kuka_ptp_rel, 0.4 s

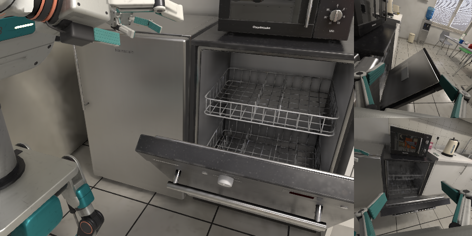R joints 101 33 -52 134 -132 66 -14, 541 52 996, 32 89 -34, 91 -18 37, 144. L joints -41 5 90 138 -62 70 -75, 294 528 884, 93 -20 -32, -19 -98 6, 144. Torso joints 97. Camera 795 -429 1096, -34 82 -46, 93 38 0

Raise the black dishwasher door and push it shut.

R: PTP_REL {A1 -7.89, A2 -0.02, A3 -0.55, A4 -4.05, A5 2.75, A6 -2.52, A7 -3.82}
R: GRIP(144.0)
L: PTP_REL {A1 -3.13, A2 1.58, A3 -7.45, A4 -0.06, A5 -7.53, A6 -2.79, A7 1.53}
SET_torso({t1 35.2})
